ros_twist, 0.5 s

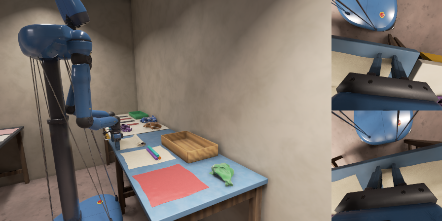R 261 -2 13, 0 0 -100, -2 100 0, 30. L 249 229 13, 0 0 -100, -5 100 0, 30. Base. Camera 120 -1452 541, 36 92 -17, 93 -37 -4

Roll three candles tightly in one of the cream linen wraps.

right_twist: {linear: {x: -0.001, y: 0.012, z: 0.002}, angular: {x: 0.00, y: -0.01, z: 0.00}}
right_gripper: {position: 0.018}
left_twist: {linear: {x: 0.000, y: -0.011, z: 0.000}, angular: {x: -0.01, y: 0.00, z: 0.00}}
left_gripper: {position: 0.015}
cmd_vel: {linear: {x: 0.000, y: 0.000}, angular: {z: 0.000}}
